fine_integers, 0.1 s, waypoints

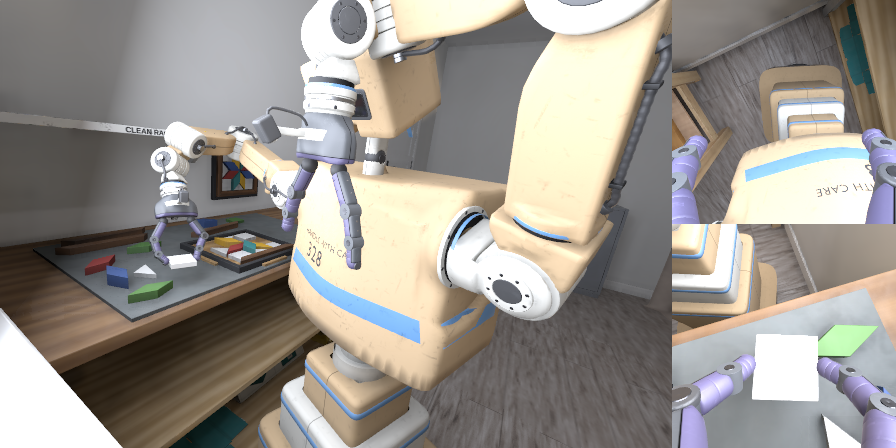R 291 -342 857, 0 50 -86, 100 0 0, 50, tips 0 -32 146, 0 35 147. L 227 97 1032, 0 0 -100, -1 -100 0, 126, tips 0 75 146, 0 -74 147. Base. Camera 449 401 1145, -62 -75 -24, -78 61 11
29076,-34187,85694,-19254,-19259,-5256,4972,0,-3155,14617,0,3478,14655,22733,9679,103233,31400,-134,-63,12610,0,7455,14602,0,-7402,14657,0,0,0

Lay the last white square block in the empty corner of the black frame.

27525,-36639,85704,-20725,-18064,-5453,3590,0,-2605,14446,0,2647,14464,22777,9657,103218,31417,9,-5,12610,0,7455,14602,0,-7402,14657,59,-24,-8
